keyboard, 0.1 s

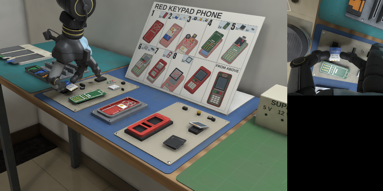R -231 363 874, -19 96 19, 50 -7 86, 26, tips 0 -26 158, 30 115 165, 0 23 160, -30 117 163. Camera 398, 1 41 91, 100 -3 0

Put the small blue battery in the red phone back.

> d15 r4 s13 q8 l2 x15
